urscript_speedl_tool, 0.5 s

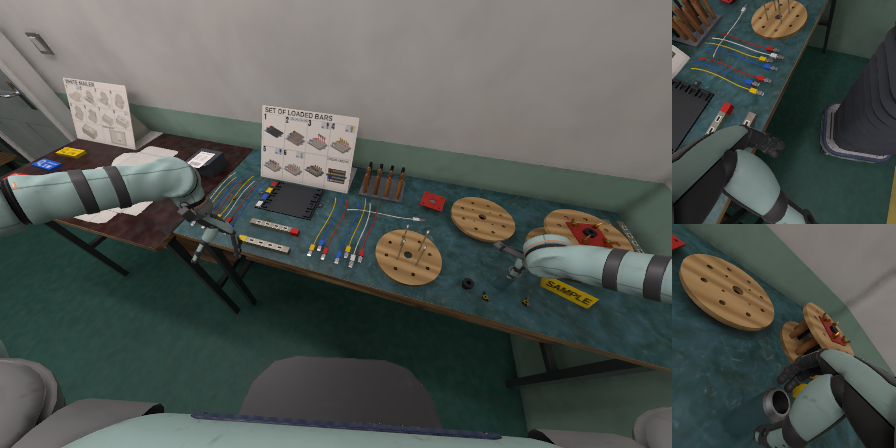R 503 563 307, 0 100 0, 83 0 56, 48, tips 13 9 105, 20 69 105, 5 70 105. L -291 471 295, -23 77 -60, -63 -59 -51, 81, tips 13 10 103, 20 -89 104, 6 -89 105. Base. Head 3 49. Camera 661, 0 76 65, 100 0 0

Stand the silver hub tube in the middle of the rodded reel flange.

speedl(in_tool([0.001, 0.001, 0.030, 0.00, 0.00, 0.00]), a=5) # right
rq_move(106) # right
set_thumb([0.000, 0.003, 0.000]) # right
set_index([0.000, -0.003, 0.001]) # right
set_middle([0.000, -0.003, 0.000]) # right
speedl(in_tool([0.000, 0.000, 0.000, 0.00, 0.00, 0.00]), a=5) # left
rq_move(0) # left
set_thumb([0.000, 0.000, 0.000]) # left
set_index([0.000, 0.000, 0.000]) # left
set_middle([0.000, 0.000, 0.000]) # left
set_base([0.000, 0.000, 0.000])
set_head([0.00, 0.00])
